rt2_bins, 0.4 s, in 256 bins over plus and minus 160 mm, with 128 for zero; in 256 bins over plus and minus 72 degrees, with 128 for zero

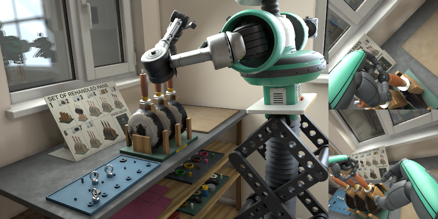R 389 -183 383, 1 88 -47, 100 -2 0, 21, tips 14 22 125, 15 72 126, 6 43 74, -10 40 66, -22 39 59. L 468 16 345, -3 -1 -100, -98 21 3, 13, tips 18 -27 106, 18 -66 108, 6 -45 62, -10 -43 56, -22 -42 51. Base. Camera -275 1145 490, 55 -80 -25, -83 -56 -6

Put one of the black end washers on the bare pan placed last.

0 128 128 128 128 128 128 199 128 128 128 128 128 128 128 128 128 128 128 128 128 128 128 128 128 120 128 128 128 255 128 128 128 128 128 128 128 128 128 128 128 128 128 128 128 128 128 128
